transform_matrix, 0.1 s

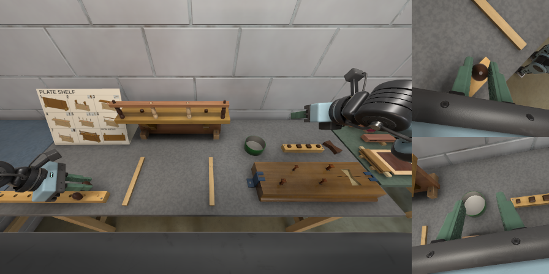R 507 -322 1116, 74 6 -67, 8 -100 0, 46. L 355 429 924, 29 -42 -86, -84 -55 -2, 23. Base. Head 0 47. Camera 141 0 1400, 68 0 -73, 0 -100 0
right matrix: 0.664 0.081 0.743 0.507 0.053 -0.997 0.062 -0.322 0.746 -0.002 -0.666 1.116; gripper: 0.046
left matrix: 0.462 -0.838 0.290 0.355 -0.728 -0.545 -0.415 0.429 0.506 -0.019 -0.862 0.924; gripper: 0.023
base: 0.000 0.000 0.000
head: 0.000 0.820

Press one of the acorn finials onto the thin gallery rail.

right matrix: 0.665 0.081 0.743 0.507 0.052 -0.997 0.062 -0.322 0.745 -0.002 -0.667 1.116
left matrix: 0.492 -0.819 0.296 0.374 -0.711 -0.574 -0.405 0.391 0.502 -0.012 -0.865 0.952; gripper: 0.010
